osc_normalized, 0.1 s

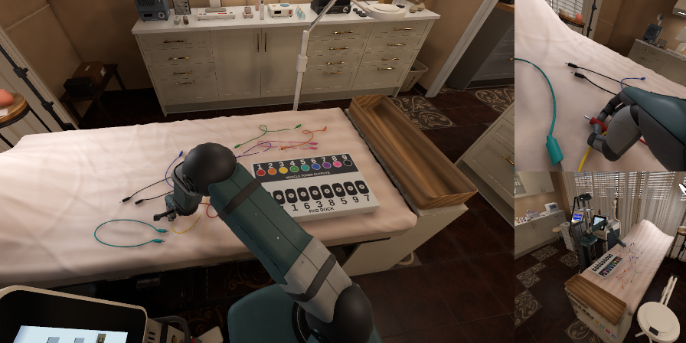R 546 403 -3, -7 35 -93, 98 20 0, 1, tips 20 34 107, 19 54 109, 7 45 63. Base. Head -12 49. Camera 16 156 798, 64 -14 -75, -21 -98 0

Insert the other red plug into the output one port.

[0.002, -0.001, 0.000, -0.065, -0.019, 0.077, 1.00, 0.002, 0.006, -0.002, 0.000, 0.000, 0.000, 0.000, 0.000, 0.000, 0.000, 0.000, 0.000, 0.000, 0.000]
